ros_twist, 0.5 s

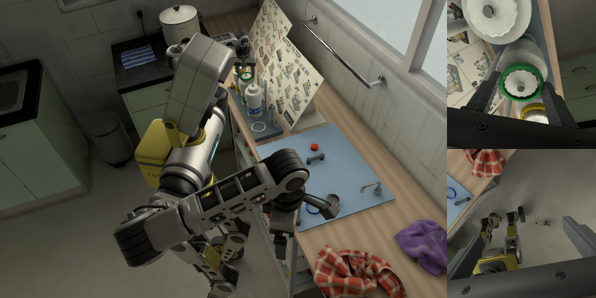R 368 -270 479, 0 0 -100, 0 -100 0, 110. L 55 643 207, -1 13 -99, -100 -2 0, 59. Base. Camera 412 -639 1158, -26 63 -74, 96 26 -12

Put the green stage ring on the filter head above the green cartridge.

right_twist: {linear: {x: 0.000, y: 0.000, z: 0.000}, angular: {x: 0.00, y: 0.00, z: 0.00}}
right_gripper: {position: 0.110}
left_twist: {linear: {x: 0.000, y: 0.000, z: -0.024}, angular: {x: 0.00, y: 0.00, z: 0.00}}
left_gripper: {position: 0.053}
cmd_vel: {linear: {x: 0.000, y: 0.000}, angular: {z: 0.000}}
